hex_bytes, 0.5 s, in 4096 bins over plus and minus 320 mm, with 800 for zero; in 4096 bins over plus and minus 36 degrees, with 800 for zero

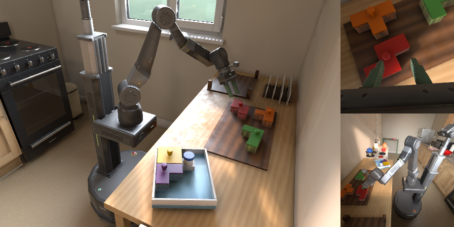R 368 564 1144, 41 81 -42, -71 0 -71, 52. Base. Camera 1487, 1 52 85, 100 -3 0

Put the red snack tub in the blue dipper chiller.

7FA7538A38548087AC86B800800800
